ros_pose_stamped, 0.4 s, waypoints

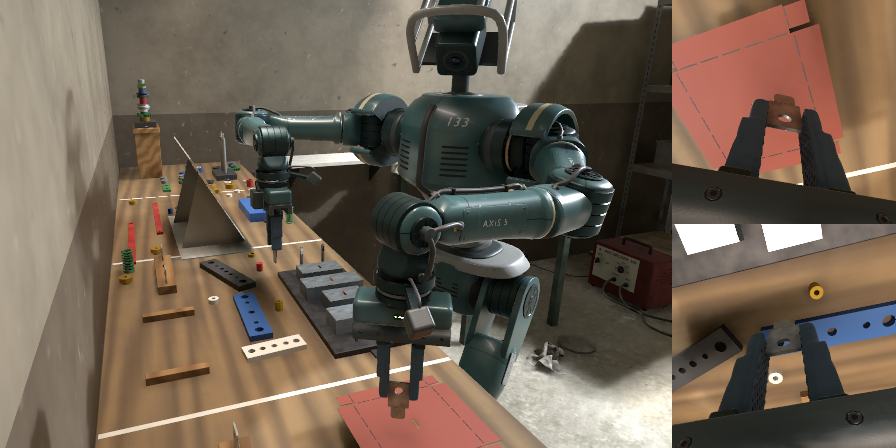R 430 -162 988, 1 0 -100, 39 92 1, 25. L 609 319 968, -1 0 -100, 59 -81 -1, 25. Base. Camera 1041 649 1344, -67 -68 -30, -72 70 1
right_pose: {position: {x: 0.4301, y: -0.1619, z: 0.9876}, orientation: {x: 0.198, y: 0.980, z: 0.003, w: 0.003}}
right_gripper: {position: 0.0249}
left_pose: {position: {x: 0.6093, y: 0.3190, z: 0.9680}, orientation: {x: -0.951, y: -0.311, z: 0.004, w: 0.003}}
left_gripper: {position: 0.0249}
base: {forward: 0.0000, left: 0.0000, turn_left: 0.000}

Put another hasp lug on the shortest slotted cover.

right_pose: {position: {x: 0.3770, y: -0.0502, z: 0.9723}, orientation: {x: 0.198, y: 0.980, z: 0.007, w: 0.003}}
right_gripper: {position: 0.0000}
left_pose: {position: {x: 0.6094, y: 0.3191, z: 0.9680}, orientation: {x: -0.951, y: -0.311, z: 0.004, w: 0.002}}
left_gripper: {position: 0.0005}
base: {forward: 0.0000, left: -0.0001, turn_left: 0.000}
